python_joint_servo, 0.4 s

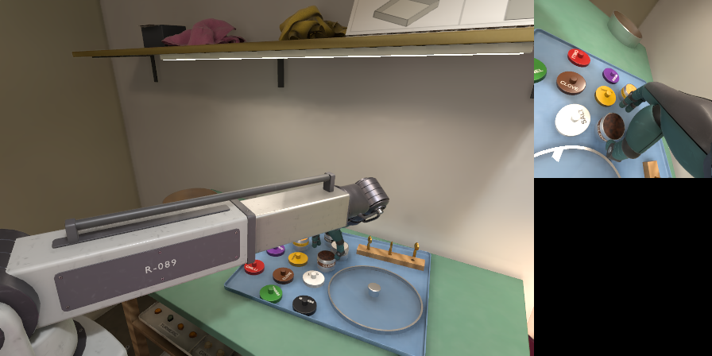R joints 42 86 206 37 -90 -97, 610 -362 68, 0 0 -100, 59 81 0, 64, tips 15 8 122, 24 86 123, 6 87 123, -8 31 78, -18 32 70. Torso joints 654. Base. Camera -137 -440 586, 88 29 -38, 31 -95 -3
arm.servo_j([0.736, 1.506, 0.206, 0.639, -1.579, -1.698])
arm.gripper.move(0.064)
arm.move_thumb(0.015, 0.008, 0.122)
arm.move_index(0.024, 0.086, 0.123)
arm.move_middle(0.006, 0.087, 0.123)
arm.move_ring(-0.008, 0.031, 0.078)
arm.move_little(-0.018, 0.032, 0.070)
torso.move(0.654)
base.move(0.000, 0.000, 0.000)

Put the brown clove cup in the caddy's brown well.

arm.servo_j([0.734, 1.487, 0.207, 0.639, -1.563, -1.708])
arm.gripper.move(0.054)
arm.move_thumb(0.015, 0.014, 0.122)
arm.move_index(0.024, 0.079, 0.123)
arm.move_middle(0.006, 0.081, 0.123)
arm.move_ring(-0.009, 0.031, 0.078)
